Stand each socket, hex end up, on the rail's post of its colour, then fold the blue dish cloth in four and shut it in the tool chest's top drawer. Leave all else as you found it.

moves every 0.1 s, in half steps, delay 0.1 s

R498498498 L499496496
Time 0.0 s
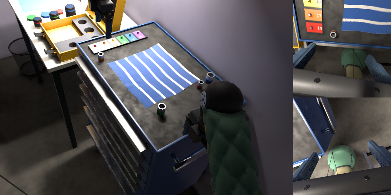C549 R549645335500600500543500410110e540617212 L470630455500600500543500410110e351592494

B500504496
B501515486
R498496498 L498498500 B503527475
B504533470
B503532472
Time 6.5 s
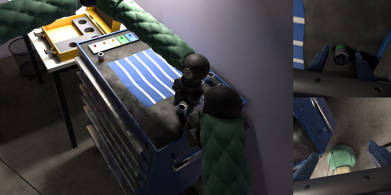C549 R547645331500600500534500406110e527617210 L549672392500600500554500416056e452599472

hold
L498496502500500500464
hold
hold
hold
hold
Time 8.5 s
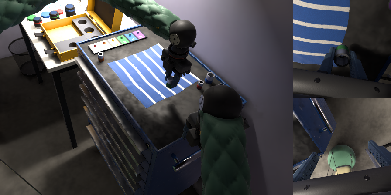C549 R547645331500600500534500406110e527617210 L536655415500600500554500416031e432592487

L440496599
L440496597
L440498599
L442498597e429512528
L442498597e428510526
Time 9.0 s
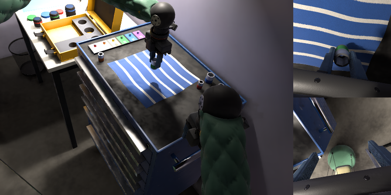C549 R547645331500600500534500406110e527617210 L522655440500600500554500416031e409595499

L442496595e430510523
L440496597e428512520
L440496597e431512517
L442496597e436510513
L442498597e436510511
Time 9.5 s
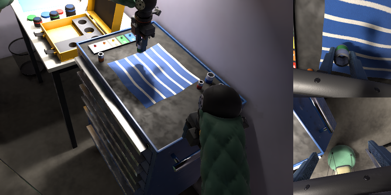C549 R547645332500600500534500406110e527617210 L507656466500600500554500416031e386597506

L442496595
L440498597
L443496593
L443496593
L453496574
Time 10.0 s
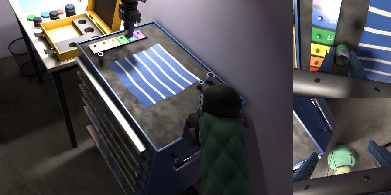C549 R547645332500600500534500406110e527617210 L493656492500600500554500416031e366600509

L466496554e484498500
L482494528e498494500
L493494507e512496500
Le518502501
hold
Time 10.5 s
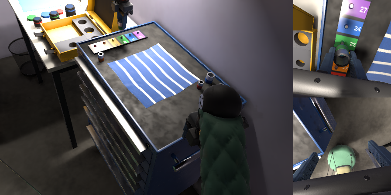C549 R547645332500600500534500406110e527617210 L486656504500600500554500416031e358600509

hold
L498518498
L498540498
L500550498
L500542498
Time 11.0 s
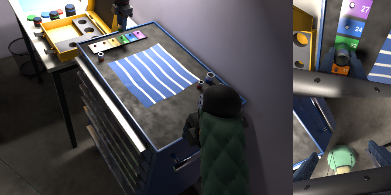C549 R547645332500600500534500406110e527617210 L485661504500600500554500416031e358602509

L498534498
L498524498
L498512498
hold
hold
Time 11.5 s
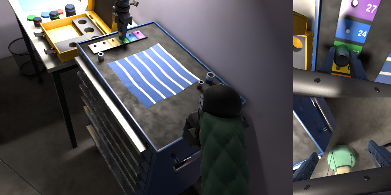C549 R547645332500600500534500406110e527617210 L486670504500600500554500416031e359604509

hold
hold
L498498498500500500518
hold
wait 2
L499480496
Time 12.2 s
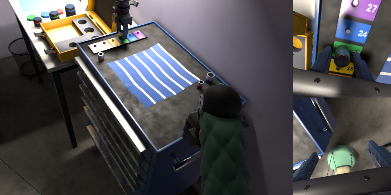C549 R547645332500600500534500406110e527617210 L486670504500600500554500416049e359604509

L499456496
L508434487
L526422473e547476498
L551434453e569474498
L569466437e592480495
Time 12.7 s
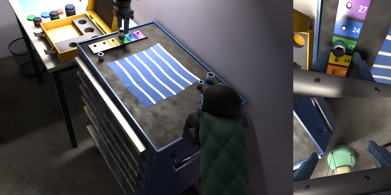C549 R547645332500600500534500406110e527617210 L488659502500600500554500416049e361602509

L583492427e608486491
L585502425
L583500427
L581500425
L582500423
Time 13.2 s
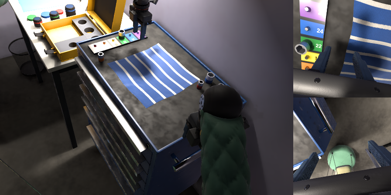C549 R548645332500600500534500406110e527617210 L508656485500600500554500416049e383598506

L582500423e611494471
L584500423e610492467
L585500423e612494461
L583502425
L583500425
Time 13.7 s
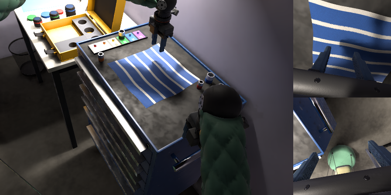C549 R547645332500600500534500406110e527617210 L530657466500600500554500416049e407595500

L583498425
L583500425
L583500425e608504438
L583500425e608504432
L581500425e603506430
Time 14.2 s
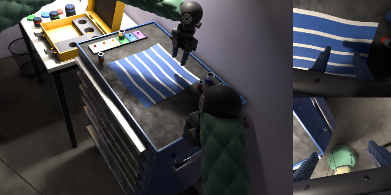C549 R547645332500600500534500406110e527617210 L551658447499600500554500416049e431595488

L581502427
L574500434
L558500448
L535498467
L514496488
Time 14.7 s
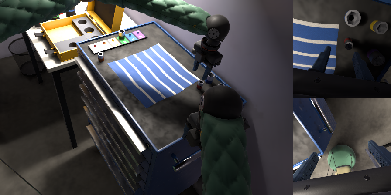C549 R548645331500600500534500406110e527617210 L571659429499600500554500416049e451596472

hold
hold
L496496501
hold
L498500500
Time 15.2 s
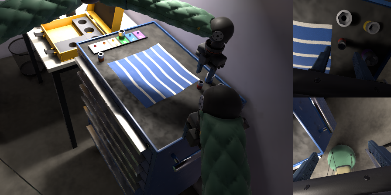C549 R547645331500600500534500406110e527617210 L573659428500600500554500416049e453596471

L498514502
L499530504
L499544506
L497548504
L496546501
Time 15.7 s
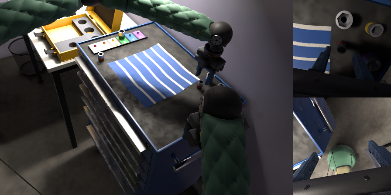C549 R547645331500600500534500406110e527617210 L573664428500600500554500416049e453599471

L498534500
L498520500
hold
hold
L496496499500500500463
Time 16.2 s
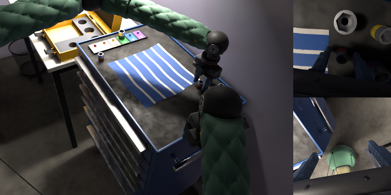C549 R547645331500600500534500406110e527617210 L573673428500600500554500416049e454603471

hold
hold
hold
hold
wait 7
L496470501
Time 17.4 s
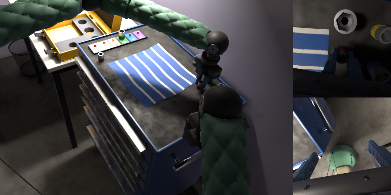C549 R547645331500600500534500406110e527617210 L573673428500600500554500416021e454603471

L492440503
L476414511e494466503
L453412520e475464519
L427438532e452476538
L405472543
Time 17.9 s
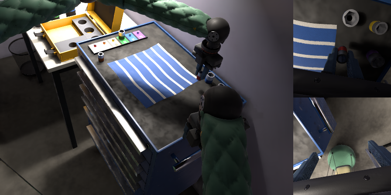C549 R547645331500600500534500406110e527617210 L569658430500600500554500416021e449595474

L394492552
L392498553
L394500550
L392500548
L393498546
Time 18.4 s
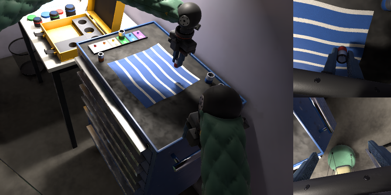C549 R547645332500600500534500406110e527617210 L544655442500600500554500416021e426594491

L390498547e412508540
L394498548e410506536
L392498550e406512533
L394500548e405514529
L394500548e404514525
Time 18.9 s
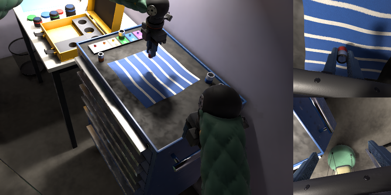C549 R547645332500600500534500406110e527617210 L517655455500600500554500416021e399595502

L395498546e406512519
L395496546
L395498546
L392498548
L395498546
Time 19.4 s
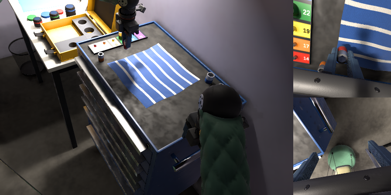C549 R547645332500600500534500406110e527617210 L490656468500600500554500416021e369599508

L395498546
L395498546
L397496544
L416496535
L438496526
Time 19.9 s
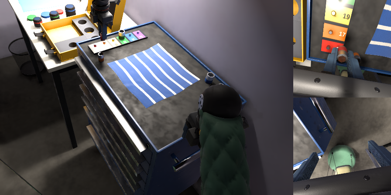C549 R547645332500600500534500406110e527617210 L463656481500600500554500416021e339604507

L466498513
hold
hold
hold
hold
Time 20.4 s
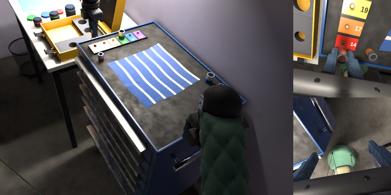C549 R547645332500600500534500406110e527617210 L455656485500600500554500416021e330606506

hold
L499494496
L499494494
hold
hold
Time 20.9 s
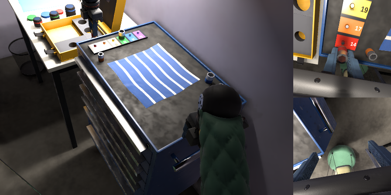C549 R547645332500600500534500406110e527617210 L455656485500600500554500416021e330606506

hold
L499520496
L501542496
L501550496
L500544498
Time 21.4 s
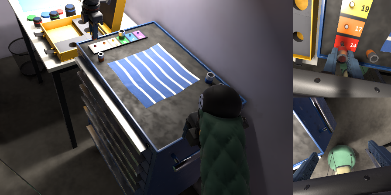C549 R547645332500600500534500406110e527617210 L455660484500600500554500416021e331607506

L498534498
L496526497
L497512495
L499502496
hold
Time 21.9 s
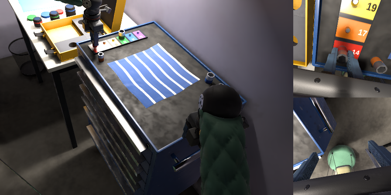C549 R547645332500600500534500406110e527617210 L455670484500600500554500416021e331608506

hold
L498498498500500500519
hold
hold
hold
L498482498
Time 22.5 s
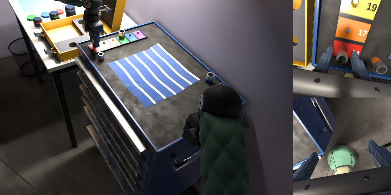C549 R547645332500600500534500406110e527617210 L455670484500600500554500416040e331608506

L498456498
L504434484500500500510
L516428460e535482507
L526446433500500500500e555478510
L537478412e573478512
